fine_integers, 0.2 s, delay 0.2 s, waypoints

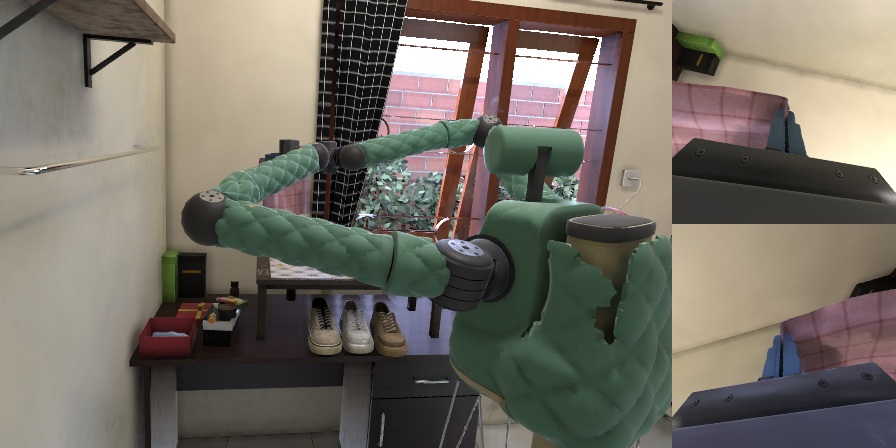R 882 90 1366, 98 19 -9, -9 2 -100, 2. L 848 266 1366, 98 18 -9, 10 -2 100, 2. Base. Camera -511 1065 1457, 76 -62 -19, -62 -78 6
88200,8961,136583,-13375,11497,-10053,172,84833,26644,136589,12090,14016,13168,173,0,0,0

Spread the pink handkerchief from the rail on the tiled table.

90984,5206,131588,-13248,14816,-10496,0,92057,22455,131553,14956,13261,10749,46,34,-24,-10
